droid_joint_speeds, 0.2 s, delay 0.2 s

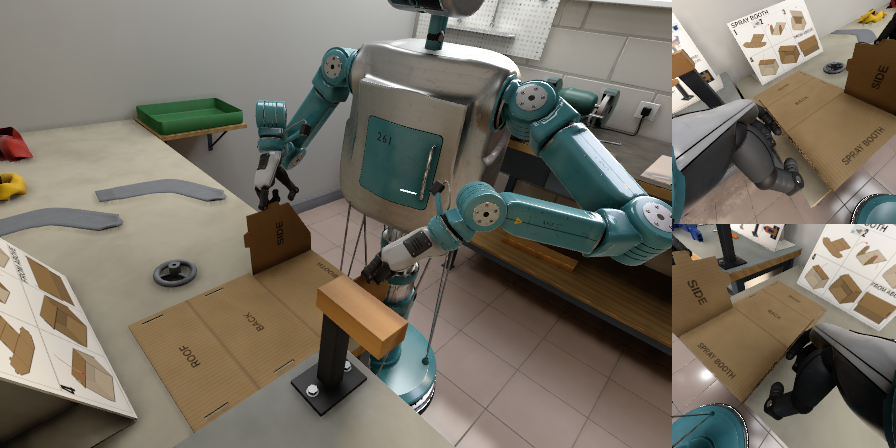R joints 12 29 -10 138 45 -100 45, 352 -161 132, -26 39 -88, 97 9 -24, 27, tips 16 17 106, 16 76 108, 6 44 74. L joints 44 59 -52 128 59 -58 48, 400 148 131, -19 -35 -92, -94 35 7, 27, tips 16 -18 106, 16 -76 107, 6 -44 74. Torso joints 336. Base. Camera 942 394 588, -71 -48 -52, -61 79 9

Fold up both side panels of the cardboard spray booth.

[0.04, -0.02, -0.03, -0.01, -0.01, -0.02, 0.02, 0.71, 0.000, 0.000, 0.000, 0.001, 0.006, 0.000, 0.000, 0.000, 0.000, -0.01, -0.01, -0.01, 0.00, -0.02, 0.00, 0.01, 0.72, 0.000, 0.000, 0.000, 0.001, 0.000, 0.005, 0.000, 0.000, 0.000, 0.000, 0.000, 0.000, 0.00]
